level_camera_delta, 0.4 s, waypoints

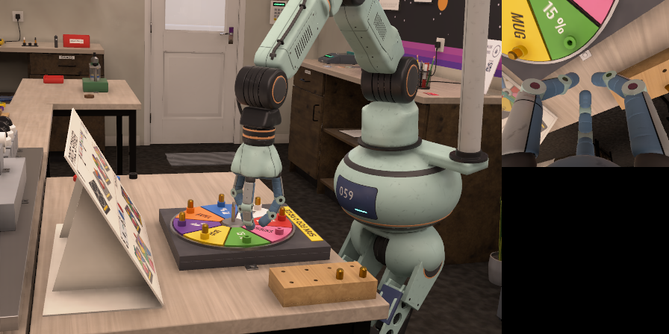R 24 396 1106, -1 100 0, 69 1 -73, 20, tips 0 -18 146, 16 9 146, -16 9 147. Base. Camera 500, 1 26 97, 100 -5 0

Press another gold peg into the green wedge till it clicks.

R638510415500500499501t500500500i500500500m500500500 B500500500
